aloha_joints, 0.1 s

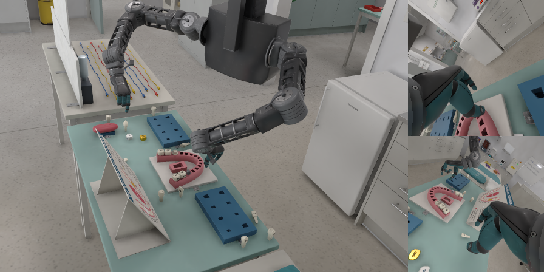R joints 39 89 -56 120 -75 45 138, 414 -318 240, 0 1 -100, 48 88 1, 29, tips 15 17 124, 15 77 125, 6 44 74, -10 40 66. L joints 84 29 -122 94 -53 75 34, 330 111 109, -16 -25 -95, 98 -18 -12, 28, tips 15 -17 124, 15 -77 125, 7 -44 74, -10 -41 66. Torso joints 467. Base. Camera 1443 750 1082, -71 -44 -55, -58 81 9
[1.459, 0.509, -2.131, 1.641, -0.928, 1.314, 0.588, 0.29, 0.015, -0.017, 0.124, 0.015, -0.077, 0.125, 0.007, -0.044, 0.074, -0.010, -0.041, 0.066, 0.672, 1.554, -0.971, 2.097, -1.302, 0.781, 2.409, 0.30, 0.015, 0.017, 0.124, 0.015, 0.077, 0.125, 0.006, 0.044, 0.074, -0.010, 0.040, 0.066, 0.467, 0.000, 0.000, 0.000]

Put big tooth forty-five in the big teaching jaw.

[1.470, 0.564, -2.180, 1.624, -1.015, 1.497, 0.268, 0.29, 0.015, -0.017, 0.124, 0.015, -0.077, 0.125, 0.007, -0.043, 0.073, -0.010, -0.041, 0.066, 0.672, 1.553, -0.972, 2.097, -1.304, 0.781, 2.410, 0.30, 0.015, 0.017, 0.124, 0.015, 0.077, 0.125, 0.006, 0.044, 0.075, -0.010, 0.040, 0.065, 0.467, 0.000, 0.000, 0.000]
